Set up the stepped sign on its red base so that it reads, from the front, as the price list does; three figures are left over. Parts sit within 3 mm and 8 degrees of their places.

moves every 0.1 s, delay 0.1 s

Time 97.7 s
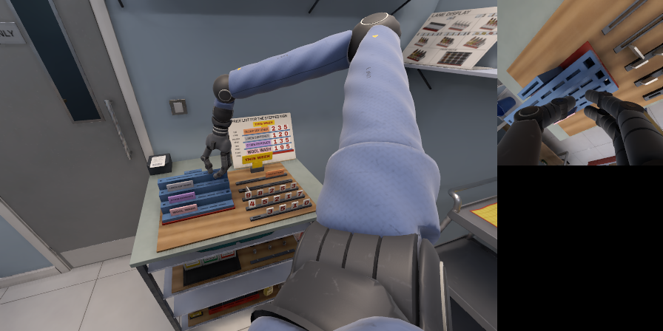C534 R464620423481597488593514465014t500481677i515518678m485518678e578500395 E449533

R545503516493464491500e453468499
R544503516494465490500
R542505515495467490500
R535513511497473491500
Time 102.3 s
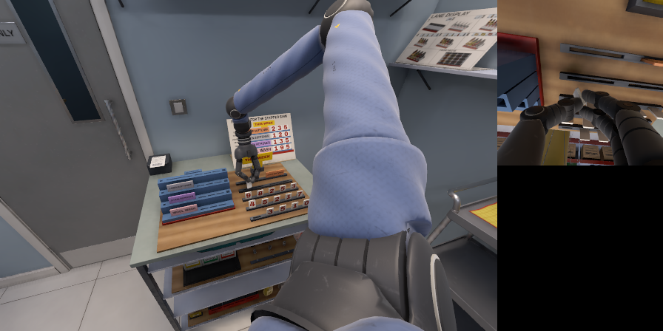C534 R501641435510597477594498534000t500494672i515511676m485509675e564493396 E449533

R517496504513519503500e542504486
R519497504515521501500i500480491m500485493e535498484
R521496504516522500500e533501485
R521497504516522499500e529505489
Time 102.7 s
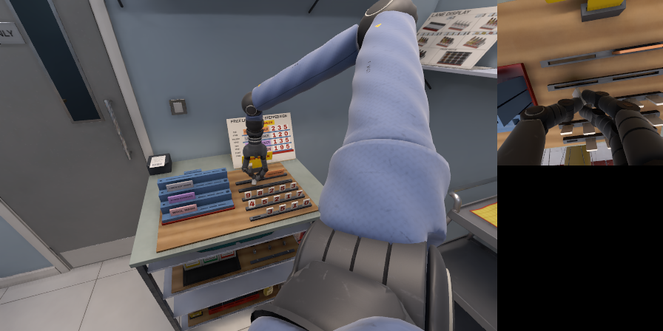C534 R508639439502600494600498504000t500494673i515511677m485509676e583493389 E449533

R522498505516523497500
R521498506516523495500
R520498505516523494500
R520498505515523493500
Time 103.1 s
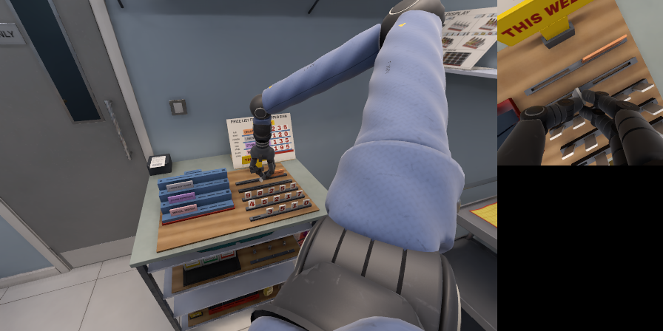C534 R517639443507598516595499470000t500494673i515511677m485508676e592494385 E449533

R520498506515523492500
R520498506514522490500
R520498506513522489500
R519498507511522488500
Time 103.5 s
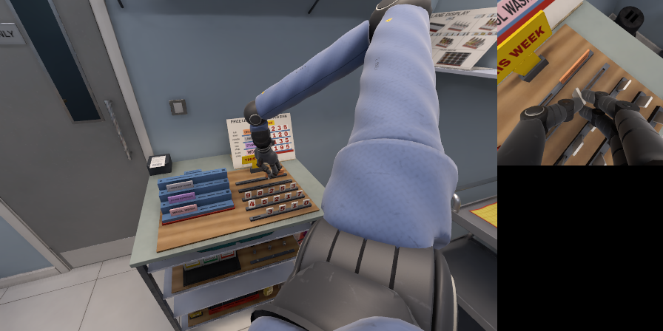C534 R527638446525591532580499439000t500494673i515511677m485509676e583491388 E449533

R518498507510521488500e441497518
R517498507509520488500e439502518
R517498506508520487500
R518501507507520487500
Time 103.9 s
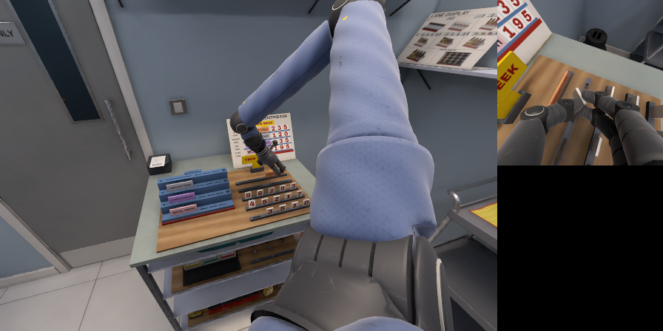C534 R536638450550580533556499417000t500494673i515511677m485509676e561488394 E449533

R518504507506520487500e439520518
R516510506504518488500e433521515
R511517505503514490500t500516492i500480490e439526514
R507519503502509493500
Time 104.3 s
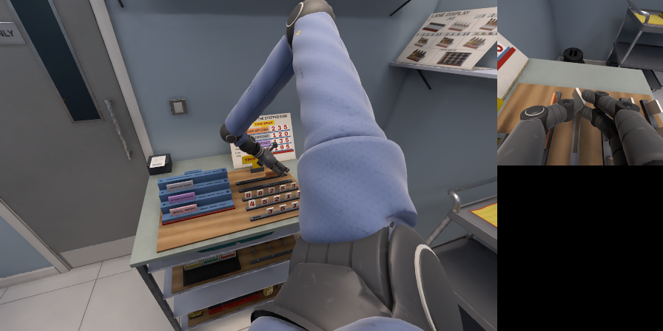C534 R544640452571567521530498405000t500494673i515511677m485509676e535494401 E449533

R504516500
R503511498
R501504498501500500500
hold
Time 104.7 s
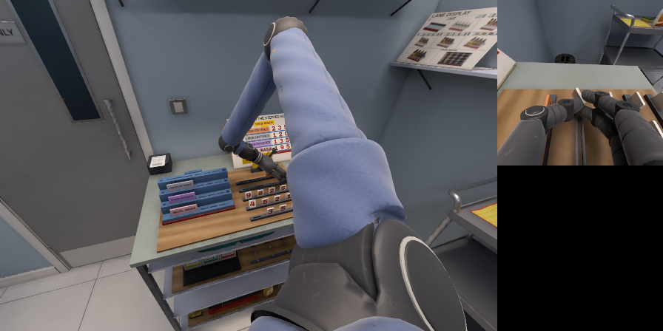C534 R546648453577562516522498402000t500493673i515511677m485509676e526502404 E449533

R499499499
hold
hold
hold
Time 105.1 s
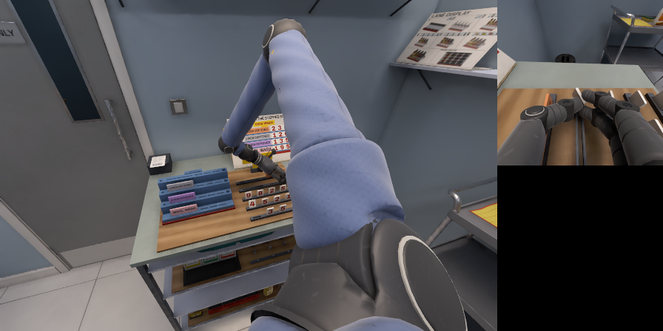C534 R546648453577561516521499402000t500493673i515511677m485509676e525502405 E449533

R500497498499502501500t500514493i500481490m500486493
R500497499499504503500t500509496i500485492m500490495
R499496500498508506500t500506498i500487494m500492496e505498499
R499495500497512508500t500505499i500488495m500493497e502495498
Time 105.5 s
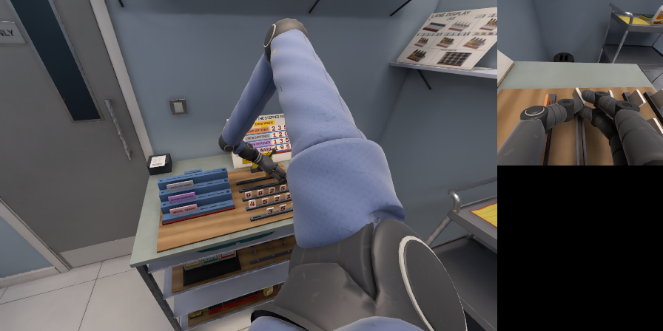C534 R546648453576563513519498402000t500493673i515511677m485509676e527502404 E449533

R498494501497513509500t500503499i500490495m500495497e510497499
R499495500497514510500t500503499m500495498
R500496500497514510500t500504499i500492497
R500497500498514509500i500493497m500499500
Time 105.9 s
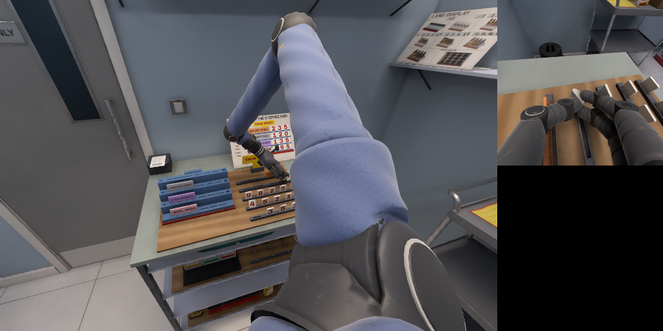C534 R545647454569573497500495400000t500492674i515508676m485506675e532499403 E449533

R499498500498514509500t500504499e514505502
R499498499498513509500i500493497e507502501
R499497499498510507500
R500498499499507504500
